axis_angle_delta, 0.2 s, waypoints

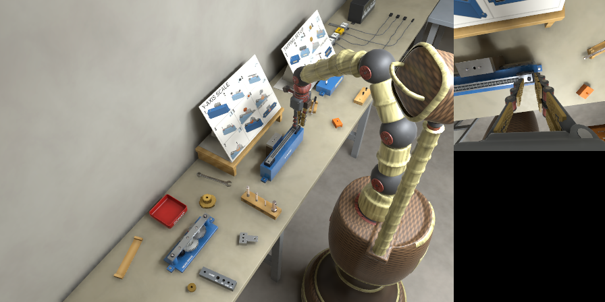R 486 -228 124, 1 -1 -100, -19 -98 1, 26. Base. Camera 13 1050 1472, 38 -54 -75, -86 -51 -7

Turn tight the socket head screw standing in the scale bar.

position: 0.0 -0.1 0.0; rotation: 0.00 0.01 1.00 6.0
base: 0.0 0.0 0.0
